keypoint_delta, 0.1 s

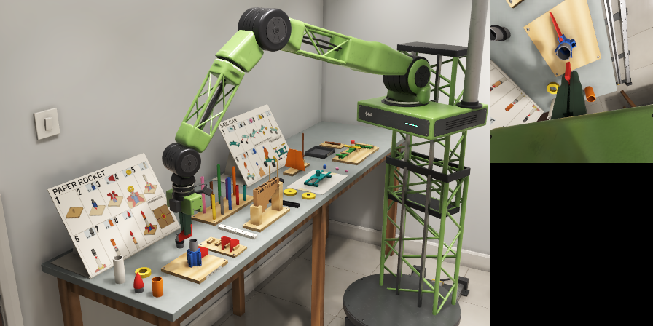R -196 750 1551, 0 100 0, 73 0 -68, 1. Base. Camera 874, -1 32 95, 100 3 0

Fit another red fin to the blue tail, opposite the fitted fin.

R496530495502500494498500504
